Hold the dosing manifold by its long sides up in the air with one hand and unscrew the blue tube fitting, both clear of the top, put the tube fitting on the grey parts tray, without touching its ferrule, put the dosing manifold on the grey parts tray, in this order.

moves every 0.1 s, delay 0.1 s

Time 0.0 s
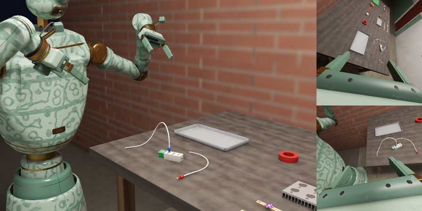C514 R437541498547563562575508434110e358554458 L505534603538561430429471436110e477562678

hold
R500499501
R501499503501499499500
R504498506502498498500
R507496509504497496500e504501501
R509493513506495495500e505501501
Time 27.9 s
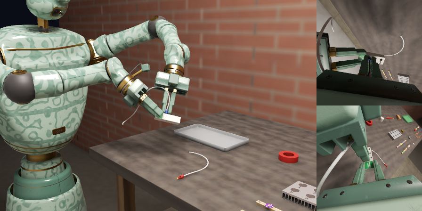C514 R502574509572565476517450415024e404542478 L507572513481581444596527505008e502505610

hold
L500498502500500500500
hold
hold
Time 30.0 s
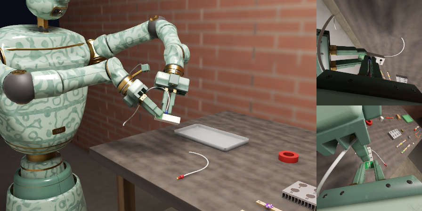C514 R501574508572565475517450415024e404542478 L506573512480581445597522497012e502505609

L500499501489546468500
L499499500489546468500
L499500500489546468500e504513504
L499500500489546468500
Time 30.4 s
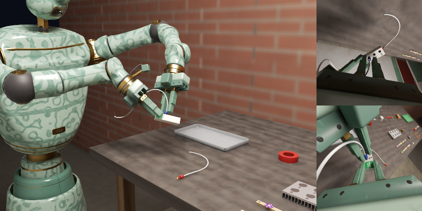C514 R501575508572565475516449415024e404542478 L507572513480581445573475437016e504510611

L500500500489545468500
L499500500488545468500
L499500500488546468500
L499500500489546468500e502508501
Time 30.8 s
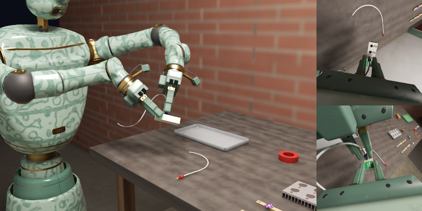C514 R501575508572565475517449415024e404542478 L507573513480581445501444417016e505514612

L500500500489546467500
L500500500489546467500
L499499500489546468500
L499500500489546468500
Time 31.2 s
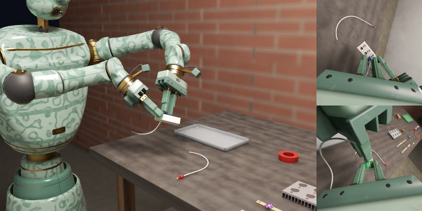C514 R502575508572565475517449415024e404542478 L507573512480581445428450452016e505516613

L499500500489545468500e500499499
L500500500488546468500e499495498
L499499500489543470500
L499499500493527481500
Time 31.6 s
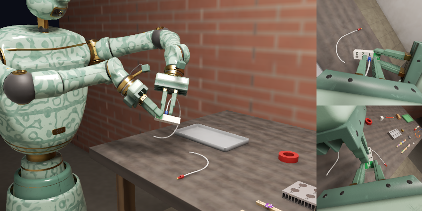C514 R502575508572565475517449415024e404542478 L507573512480581445402489518016e505516613

L499500500498510493500
L500500500
L500499500500500500483
L499499501
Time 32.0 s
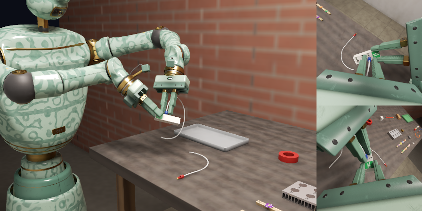C514 R502575508572565475517449415024e404542478 L507573512480581445409506542016e505516612

hold
hold
L500499500501497502500
L500499500505481513500
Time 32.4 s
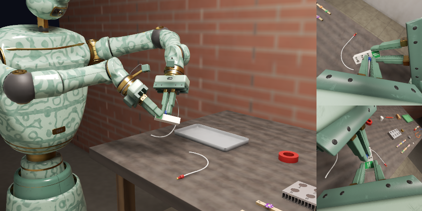C514 R502575508572565475517449415024e404542478 L507573512480581445409506542008e505516613

L500499500508464525500e500499499
L499499501510456530500
L500499501511454532500
L500499500511454532500
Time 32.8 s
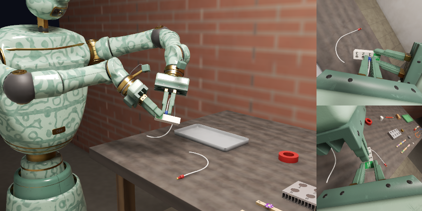C514 R502575508572565475517449415024e405542478 L506573512480581445402481508008e505515612

L500499500511455532500
L500499501511455532500e498493497
L500499501511454532500
L500499501511454531500
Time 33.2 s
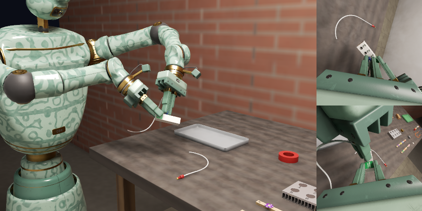C514 R502575508571565475517449415024e405542478 L506573512480581445445444438008e504511611

L500499501511454532500e497491498
L500498501511455532500
L501498501511454532500e498494498
L500498501511454531500
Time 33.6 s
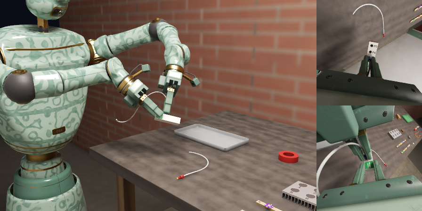C514 R502575509572565475517449415024e405542478 L506573512480581445523449417008e502507610

L500498502511454532500e499497502
L500498502511454532500e500499501
L501498502511454532500e500499501
L501497502511454532500e500499502
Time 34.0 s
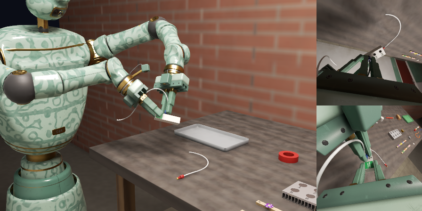C514 R502575509572565476517449415024e405542478 L506573513480581445581482444008e502505610

L500498502510457530500e500499501
L501498502507472519500
hold
L500498502501498502500
